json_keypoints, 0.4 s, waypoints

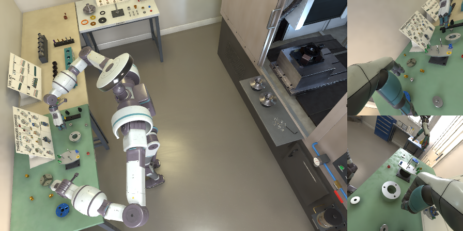R 557 -230 99, 0 1 -100, 10 99 1, 0, tips 21 50 154, 25 66 155, 9 54 89. L 542 328 195, 1 0 -100, -82 57 -1, 119, tips 21 14 152, 30 -130 154, 6 -130 154. Base. Camera -76 993 1805, -11 -52 -84, -96 28 -5
{"right": {"points": [557.4, -231.4, 218.8, 556.5, -240.3, 98.8, 558.5, -220.4, 98.9], "thumb": [20.6, 50.3, 153.7], "index": [24.8, 65.7, 155.4], "middle": [8.9, 54.2, 88.5]}, "left": {"points": [540.9, 327.9, 315.4, 484.6, 367.3, 195.0, 599.2, 288.7, 195.9], "thumb": [21.4, 13.6, 151.9], "index": [29.9, -129.6, 153.6], "middle": [5.8, -130.1, 154.5]}, "base": [0.0, 0.0, 0.000]}

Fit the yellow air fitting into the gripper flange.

{"right": {"points": [584.2, -319.6, 200.1, 586.0, -329.1, 80.1, 583.3, -309.3, 80.2], "thumb": [21.7, 59.3, 150.3], "index": [26.0, 56.9, 152.3], "middle": [8.9, 54.2, 85.3]}, "left": {"points": [540.5, 328.5, 315.3, 484.4, 367.1, 194.5, 599.5, 289.1, 196.1]}, "base": [-0.2, 0.5, 0.000]}
